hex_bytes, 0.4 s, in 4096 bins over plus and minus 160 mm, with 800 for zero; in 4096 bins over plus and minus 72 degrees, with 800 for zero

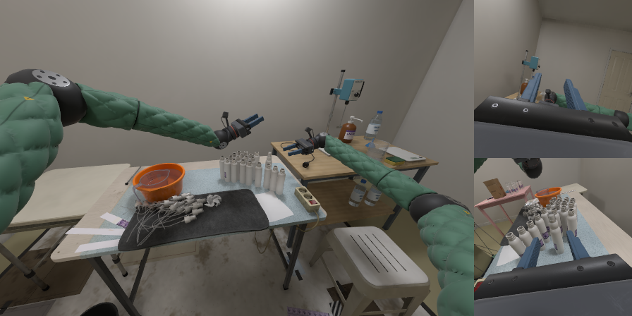R 279 376 789, -95 24 -17, -18 -1 98, 52. L 99 179 741, 86 -40 32, 34 0 -94, 45. Camera 542, 0 47 88, 100 0 0

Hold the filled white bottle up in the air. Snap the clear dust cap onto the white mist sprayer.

done
